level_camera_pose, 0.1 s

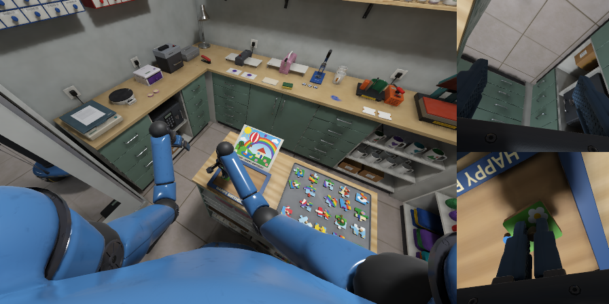R -13 749 397, 1 100 -1, -69 1 72, 10. L -269 654 515, 4 94 34, -99 0 12, 94. Base. Camera 822, 0 81 59, 100 0 0
R497687349501600499431501572010 L433663379504594534401500512094 B500500500

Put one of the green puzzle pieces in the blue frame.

R490690351500600500439500579000
